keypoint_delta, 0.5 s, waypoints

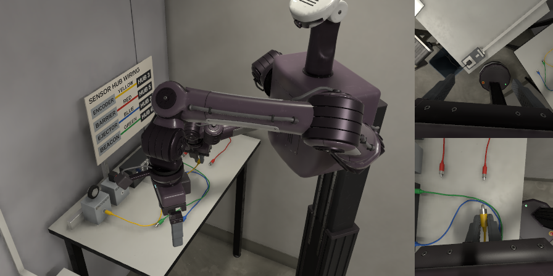R -34 1024 1328, 11 94 33, 95 0 -31, 12. L -81 646 623, 0 100 0, -32 0 95, 110. Base. Camera 1146, 0 57 82, 100 0 0

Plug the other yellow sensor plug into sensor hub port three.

R450509505463501484440501515 L500500500500500500500500500 B500500500
